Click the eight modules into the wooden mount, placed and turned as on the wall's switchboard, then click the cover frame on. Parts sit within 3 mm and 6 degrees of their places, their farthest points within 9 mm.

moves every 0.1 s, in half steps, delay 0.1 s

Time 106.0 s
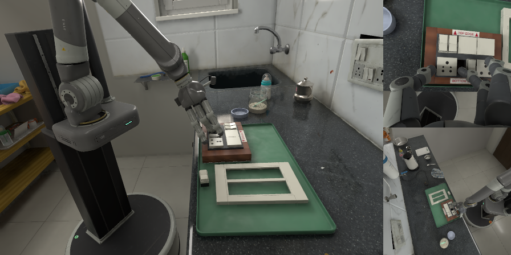C528 R510599432545589492496493400055t500459676i530599674m500538678r470605672e409466441

R502470500502500502500t500505500m500495500
R502484498m500495500
R503494496502500500500t500505500i500504496m500495500
R502498498502500500500t500505500m500495500
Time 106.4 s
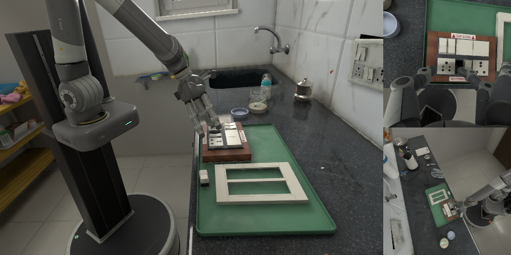C528 R511593432544590492496493400048t500463676i530624658m500534678r470624657e406466441

R502500498502500500500t500505500m500495500
R502502498504500501500t500505500m500495500
R502502498t500505500m500495500
R503502496502500500500t500505500m500495500
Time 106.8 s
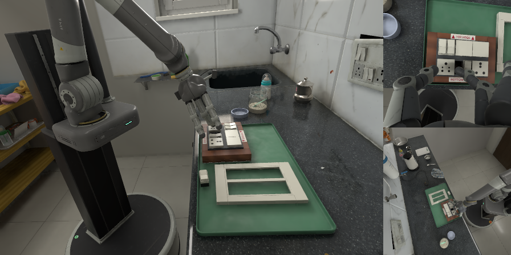C528 R511594432543590494496496400036t500469676i530625657m500528678r470625657e407466441

R503500496502500500500t500505500m500495500
R503500496504500501500t500505500m500495500
R502502498t500505500m500495500
R502502498502498500500t500504500m500495500
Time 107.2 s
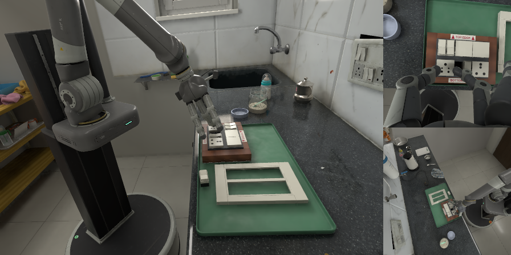C528 R512594431543590496496498400024t500474676i530625657m500522678r470625657e408466440

R502500498502500500500t500504500m500495500
R503500496504500501500t500504500m500495500
R502502498t500504500m500495500
R502502498t500504500m500496500
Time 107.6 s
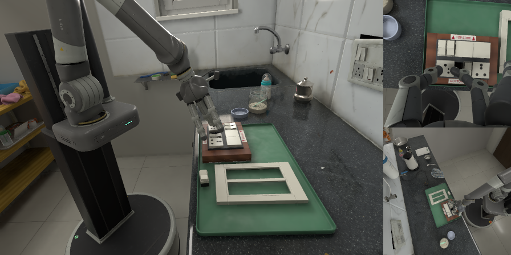C528 R512594431542591498497500400014t500479676i530625657m500516678r470625657e409466439

Rt500504500
Rt500504500
Rt500502499i500499501m500496498r500499501
Rt500507497i500495504m500488495r500496504
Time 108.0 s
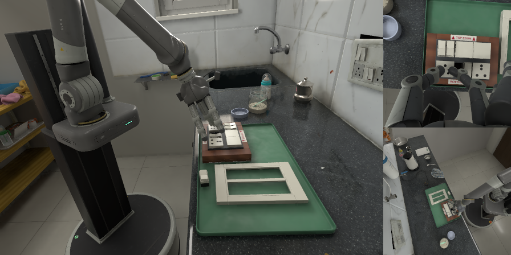C528 R513594431542591499497500400006t500483676i530625657m500513678r470625657e409466439

Rt500502500i500500501m500497499r500499500
R498508500t500506498i500496503m500491497r500498502
R498518500t500507498i500492506m500491497r500494505
R500520500t500499501i500502498m500505502r500505496
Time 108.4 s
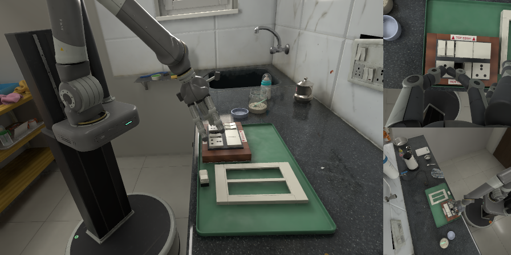C528 R512596431543591498497500400000t500487674i530621660m500506676r470620661e411467439

R502518500
R500518500i500506495
R502524498t500497502i500503498m500503501r500502498
R502530498t500496503
